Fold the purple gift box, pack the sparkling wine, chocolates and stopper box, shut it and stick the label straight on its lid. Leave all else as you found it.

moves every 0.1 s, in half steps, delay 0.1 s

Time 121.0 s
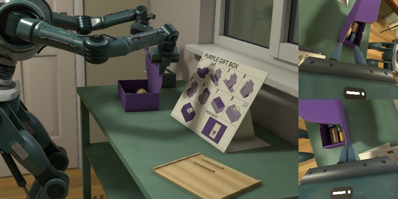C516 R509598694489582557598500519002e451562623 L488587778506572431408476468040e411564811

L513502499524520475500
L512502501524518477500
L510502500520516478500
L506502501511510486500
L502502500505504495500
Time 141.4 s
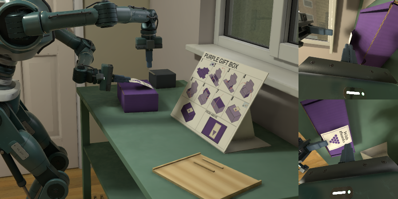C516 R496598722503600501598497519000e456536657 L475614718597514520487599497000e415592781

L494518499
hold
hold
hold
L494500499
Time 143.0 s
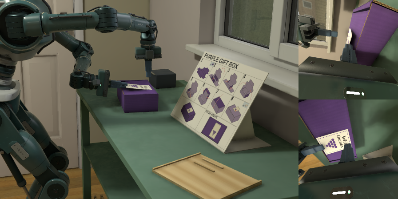C516 R495614723502600500598498519000e456544659 L473618717597514519487599497000e414594780

R498548501500498500500
R498532500 L500500500500500500515
R500518500 L500494500
L500492500
L500494500
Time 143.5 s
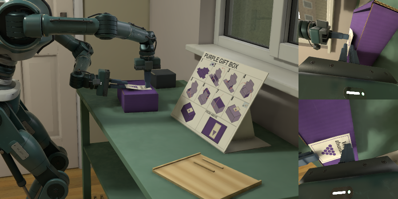C516 R494621723503600500598497519000e456548660 L473617717597513519487599497015e415593781

hold
hold
hold
hold
hold
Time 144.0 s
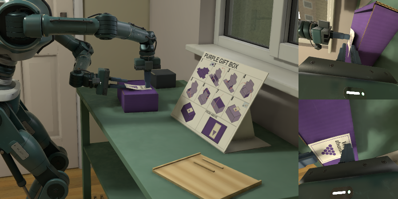C516 R494621723503600500598497519000e456548660 L472616717597513519487599497015e415593781

hold
hold
L504502501
hold
hold
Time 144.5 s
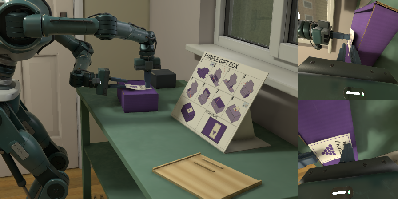C516 R494621723503600500598497519000e456548660 L473616717597513519487599497015e415593781

hold
L479498495e500500498
L457494490499500504500e499504496
L453500489496500516500
R500516500 L461512491496498528500
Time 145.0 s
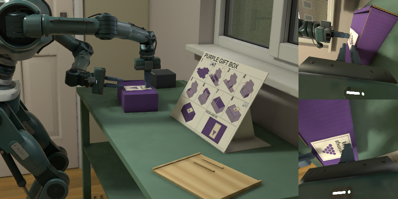C516 R494621723503600501598497519000e456548660 L465615715597518519482598496015e414594780

R500504500 L475532494496498528500
R496492499 L488546497495498521500
R475488494 L506548501497498512500
R455490491 L518536504499500504500
R465504492 L516520504
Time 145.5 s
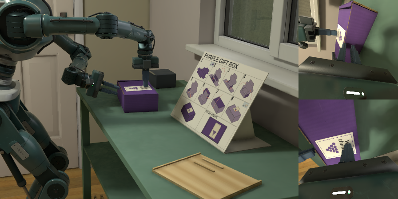C516 R489620722502600500598498520000e457546656 L464625715592534519467594493015e411598780

R484516496e502500492
R494520499e500504500
R498514500e501502504
hold
R496514499 L502502500
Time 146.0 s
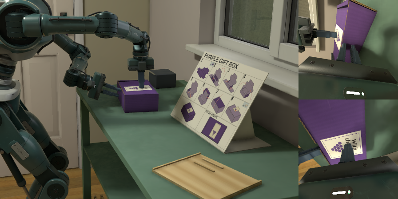C516 R487622722503600500598497519000e457545655 L465626715592534519467594493015e411597780

R482514496
R466514494
R453514491
R447514490
R445512489
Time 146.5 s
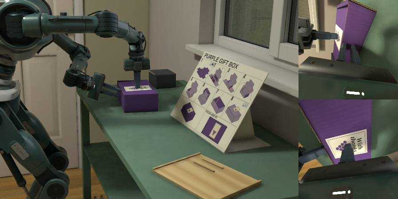C516 R481622720504600501598496519000e457544651 L464626715592534519467594493015e411598780

R445512489
R449512490
R455512491e500496492
R468512495e499496494
hold
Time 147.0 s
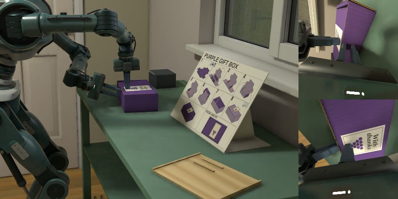C516 R471622718504600501598496519000e457542648 L464626715592534519467594493015e411597780

hold
hold
R494490499 L487488501500500500503
R499468498499500504512 L474474506500500500516
R510448492 L472466522e502488525
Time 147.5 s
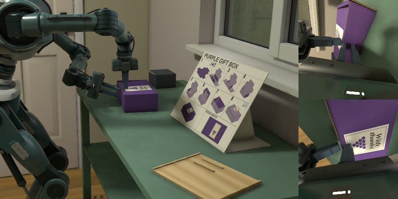C516 R470619718502600500598498519000e457541647 L462624716592534519466594493025e411597781

R514448483500500500526 L480466541500500500520e501482539
R515458479500500502500 L486468550e497480549
R514468477500500502523 L488466551500500500519
R512474474 L488466551
R512476474498500501519 L488468549500498500516
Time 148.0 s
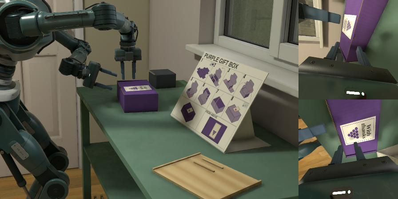C516 R474608712502600500598498519039e456536641 L457615728592534518466594493059e409592794

R512478474e496482483 L487472544
R514476475500500502519 L489476538
R512476474 L494486523
R512478474500500502518
R512478476
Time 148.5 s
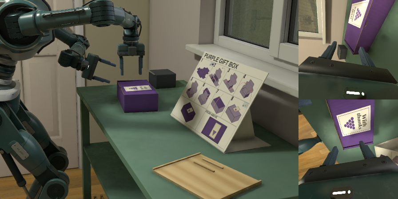C516 R477602706500600500598500519076e455532635 L455610736592534519466594493070e406588801

R511478478 L500500498
R507486487
hold
R500502500
hold
hold
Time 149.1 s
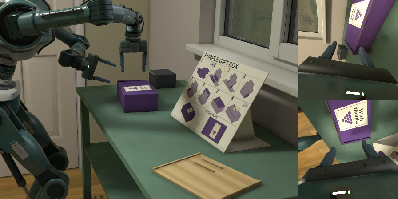C516 R479599703500600500598500519080e454531633 L455610736592534519466594493070e407588801

hold
L498500500
hold
hold
hold
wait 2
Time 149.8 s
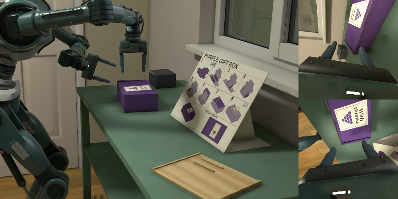C516 R479599703500600499598500519080e454531633 L455610736592534519466594493070e407588801

hold
hold
hold
hold
hold
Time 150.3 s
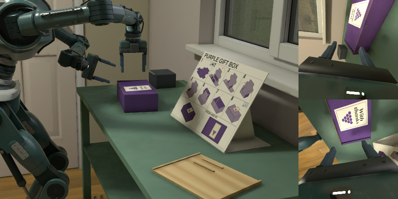C516 R479599703500600499598500519080e454531633 L455610736592534519466594493070e407588801

done
